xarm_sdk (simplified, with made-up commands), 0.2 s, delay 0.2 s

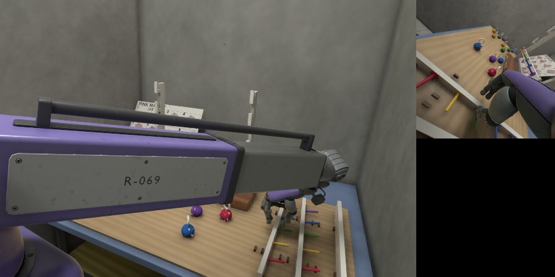R 674 -204 66, 9 1 -100, -8 100 0, 24, tips 15 28 121, 23 67 123, 6 67 122, -9 31 78, -18 32 70. Base. Camera 3 -328 515, 84 46 -30, 49 -87 4
arm.set_servo_cartesian([674.5, -204.3, 66.2, 179.9, 5.0, -175.6])
arm.set_gripper_position(219)
arm.move_thumb(15.3, 28.1, 121.5)
arm.move_index(23.3, 67.1, 122.8)
arm.move_middle(5.8, 66.9, 122.4)
arm.move_ring(-8.7, 31.4, 78.4)
arm.move_little(-18.0, 31.8, 70.2)
base.move(0.0, 0.0, 0.0)

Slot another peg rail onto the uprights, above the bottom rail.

arm.set_servo_cartesian([677.6, -203.2, 46.6, 179.9, 5.0, -175.6])
arm.set_gripper_position(221)
arm.move_thumb(14.9, 27.7, 121.3)
arm.move_index(24.2, 68.0, 123.0)
arm.move_ring(-8.7, 31.3, 77.8)
arm.move_little(-17.8, 32.1, 70.9)
base.move(-0.1, 0.1, 0.0)
